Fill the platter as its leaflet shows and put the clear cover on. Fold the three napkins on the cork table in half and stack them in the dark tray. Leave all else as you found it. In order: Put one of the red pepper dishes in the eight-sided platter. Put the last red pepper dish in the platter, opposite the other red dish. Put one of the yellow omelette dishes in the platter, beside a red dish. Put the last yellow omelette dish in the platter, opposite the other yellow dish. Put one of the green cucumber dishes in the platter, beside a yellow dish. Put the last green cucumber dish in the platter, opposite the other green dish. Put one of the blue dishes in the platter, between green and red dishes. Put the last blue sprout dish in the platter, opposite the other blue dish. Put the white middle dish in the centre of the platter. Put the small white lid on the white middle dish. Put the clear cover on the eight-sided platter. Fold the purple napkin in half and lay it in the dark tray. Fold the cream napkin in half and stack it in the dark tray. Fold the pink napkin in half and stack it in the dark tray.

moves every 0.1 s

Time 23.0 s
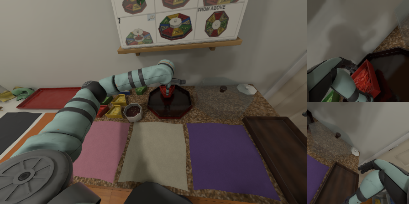C547 R601571277500600500542500591081t513490603i518589604m503589605e628537191 L511600358499600499492499400064t513498604i518422605m504421605e435561319 E526536

L507503512
L505502509
L503501506
L501500504
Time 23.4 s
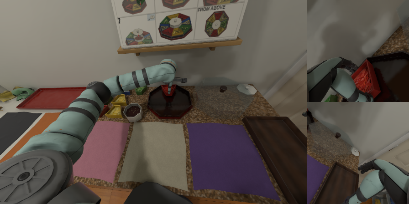C547 R601571277500600500542500591081t513490603i518589604m503589605e628537191 L514601363500600500492500400064t513498604i518422605m504421605e439563319 E526536

hold
hold
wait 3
L498498499
hold
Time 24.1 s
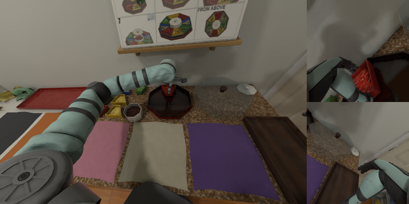C547 R601571277500600500542500591081t513490603i518589604m503589605e628537191 L513602363500600500492500400064t513498604i518422605m504421605e439563319 E526536

hold
hold
L499498500
L500498502
L500499505499500499500
